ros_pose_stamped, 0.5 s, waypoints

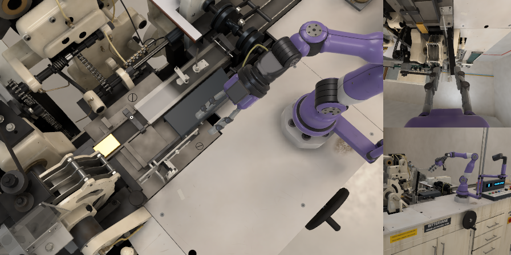R 281 -136 290, 75 -15 -64, 9 99 -13, 30. Camera 479 25 997, -22 -23 -95, -73 68 0
pose: {position: {x: 0.2807, y: -0.1362, z: 0.2903}, orientation: {x: 0.012, y: 0.905, z: -0.077, w: 0.418}}
gripper: {position: 0.0301}

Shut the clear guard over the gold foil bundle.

pose: {position: {x: 0.3090, y: -0.1401, z: 0.2904}, orientation: {x: 0.025, y: 0.904, z: -0.075, w: 0.420}}
